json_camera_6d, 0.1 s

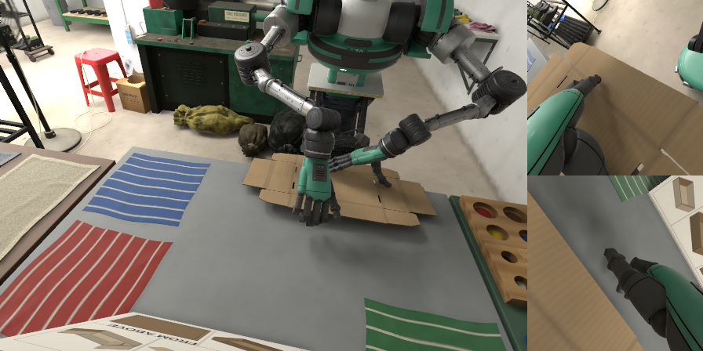R 113 81 727, -21 64 74, 6 77 -64, 0, tips 65 96 80, 23 81 105, 4 84 111, -13 78 106, -32 69 91. L 285 15 880, -4 85 53, 87 29 -41, 96, tips 16 37 106, 27 -144 97, 1 -153 100, -18 -145 97, -39 -124 84. Base. Camera 1357, 5 -76 -65
{"right": {"position": [0.113, 0.081, 0.727], "rotation": [0.975, 0.093, 0.200, 0.058, 0.765, -0.641], "gripper": 0.000, "thumb": [0.065, 0.096, 0.080], "index": [0.023, 0.081, 0.105], "middle": [0.004, 0.084, 0.111], "ring": [-0.013, 0.078, 0.106], "little": [-0.032, 0.069, 0.091]}, "left": {"position": [0.285, 0.015, 0.880], "rotation": [0.498, -0.445, 0.744, 0.866, 0.290, -0.406], "gripper": 0.096, "thumb": [0.016, 0.037, 0.106], "index": [0.027, -0.144, 0.097], "middle": [0.001, -0.153, 0.100], "ring": [-0.018, -0.145, 0.097], "little": [-0.039, -0.124, 0.084]}, "base": [0.000, 0.000, 0.000]}

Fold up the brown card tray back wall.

{"right": {"position": [0.112, 0.087, 0.733], "rotation": [0.976, 0.092, 0.199, 0.059, 0.766, -0.640], "gripper": 0.000, "thumb": [0.064, 0.096, 0.079], "index": [0.023, 0.081, 0.105], "middle": [0.004, 0.084, 0.111], "ring": [-0.014, 0.079, 0.106], "little": [-0.032, 0.069, 0.091]}, "left": {"position": [0.286, 0.017, 0.882], "rotation": [0.503, -0.408, 0.762, 0.863, 0.280, -0.420], "gripper": 0.096, "thumb": [0.015, 0.037, 0.106], "index": [0.027, -0.144, 0.097], "middle": [0.003, -0.151, 0.103], "ring": [-0.018, -0.145, 0.097], "little": [-0.039, -0.125, 0.083]}, "base": [0.000, 0.000, 0.000]}
